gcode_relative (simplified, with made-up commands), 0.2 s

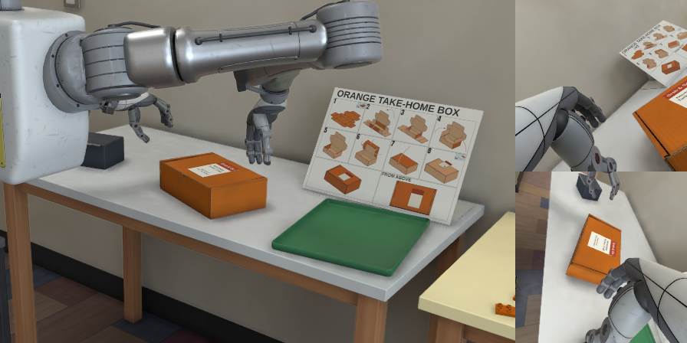R 540 -224 937, -15 -19 -97, 60 76 -25, 60, tips 12 13 134, 25 89 135, 7 89 136, -12 89 131. L 646 191 908, 47 -16 -87, -81 29 -50, 58, tips 13 -14 134, 25 -87 135, 7 -88 135, -11 -88 131. Base. Camera -714 -1077 1394, 78 54 -31, 57 -82 4

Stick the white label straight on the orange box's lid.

M2
